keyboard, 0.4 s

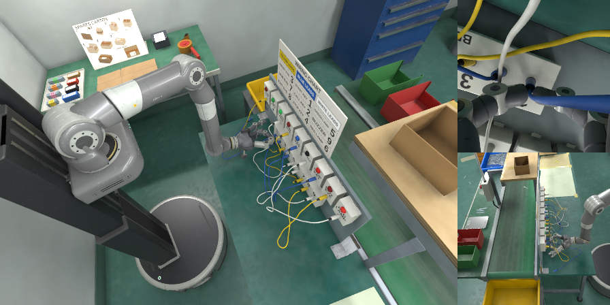R 86 944 698, 94 19 27, -32 31 90, 4, tips 0 -18 160, 30 106 172, 0 9 161, -30 95 176. Base. Camera 1781, -11 83 54, 99 13 0

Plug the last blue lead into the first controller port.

> d6 w2 x4
